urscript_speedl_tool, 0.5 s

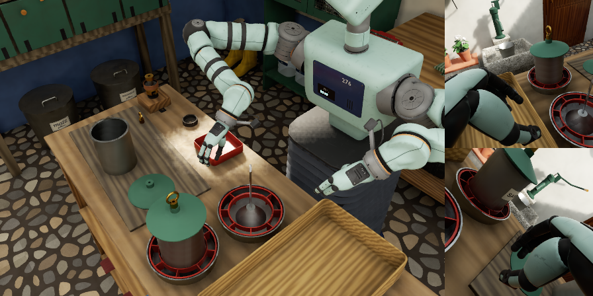R -73 809 847, -16 98 -11, -69 -19 -70, 27, tips 12 20 104, 18 60 105, 4 60 105. L 197 678 612, -35 82 45, 79 0 62, 23, tips 12 -14 105, 13 -64 105, 5 -36 62. Base. Camera 936, -4 67 74, 100 5 0

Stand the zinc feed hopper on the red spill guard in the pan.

speedl(in_tool([-0.274, 0.114, -0.063, -0.22, -0.17, 0.63]), a=5) # right
rq_move(167) # right
set_thumb([0.000, 0.000, 0.000]) # right
set_index([0.000, 0.000, 0.000]) # right
set_middle([0.000, 0.000, 0.000]) # right
speedl(in_tool([0.001, 0.000, 0.000, 0.00, 0.00, 0.00]), a=5) # left
rq_move(182) # left
set_thumb([0.000, 0.000, 0.000]) # left
set_index([0.000, 0.000, 0.000]) # left
set_middle([0.000, 0.000, 0.000]) # left
set_base([0.000, 0.000, 0.000])
